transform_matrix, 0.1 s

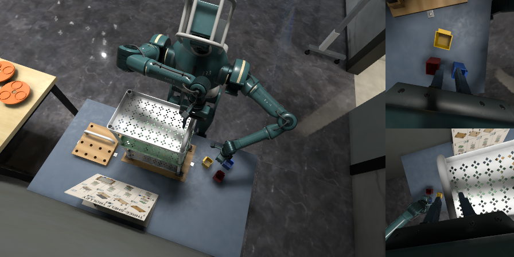R 407 71 1192, 32 1 -95, -1 -100 -1, 42. L 360 295 791, 0 0 -100, -92 38 0, 26. Base. Camera 763 111 1949, -42 -3 -91, -30 95 10
right matrix: 0.947 -0.005 0.321 0.407 -0.008 -1.000 0.008 0.071 0.321 -0.010 -0.947 1.192; gripper: 0.042
left matrix: -0.384 -0.923 0.000 0.360 -0.923 0.384 -0.002 0.295 0.002 -0.001 -1.000 0.791; gripper: 0.026
base: 0.000 0.000 0.000

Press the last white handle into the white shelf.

right matrix: 0.947 -0.005 0.320 0.407 -0.008 -1.000 0.008 0.071 0.320 -0.010 -0.947 1.197
